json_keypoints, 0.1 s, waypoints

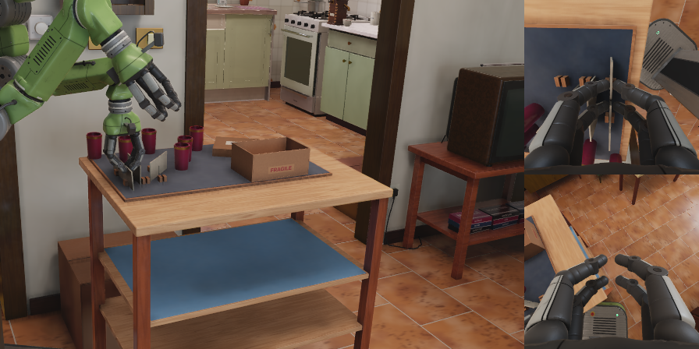R 462 -125 298, 63 6 -77, 3 -100 -5, 10, tips 18 -13 147, 18 13 146, -18 13 146, -18 -13 146. L 292 162 64, 6 4 -100, -85 -53 -7, 2, tips 18 8 146, 18 -10 147, -18 -10 147, -18 10 146. Base. Camera 725 -1422 618, -4 94 -33, 100 6 6
{"right": {"points": [386.1, -132.2, 390.4, 461.5, -110.0, 298.5, 462.5, -139.6, 297.0], "thumb": [18.4, -13.2, 146.8], "index": [18.4, 12.5, 146.4], "middle": [-18.4, 13.0, 146.5], "ring": [-18.4, -13.0, 146.5]}, "left": {"points": [285.3, 157.4, 183.7, 282.9, 155.7, 63.3, 301.9, 167.5, 64.8], "thumb": [18.4, 8.4, 146.4], "index": [18.4, -10.0, 146.5], "middle": [-18.4, -10.1, 146.5], "ring": [-18.4, 9.8, 146.4]}, "base": [0.0, 0.0, 0.000]}

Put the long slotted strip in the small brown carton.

{"right": {"points": [386.9, -132.2, 390.8, 462.3, -109.6, 298.9, 463.4, -140.3, 297.3], "thumb": [18.4, -13.2, 146.2], "index": [18.4, 12.9, 146.5], "middle": [-18.4, 13.0, 147.0], "ring": [-18.4, -13.0, 147.0]}, "left": {"points": [284.7, 156.8, 185.5, 284.3, 156.4, 65.1, 301.2, 167.0, 66.6], "thumb": [18.4, 4.1, 146.4], "index": [18.4, -8.1, 146.5], "middle": [-18.4, -8.1, 146.6], "ring": [-18.4, 4.8, 146.4]}, "base": [-0.2, -0.6, 0.000]}
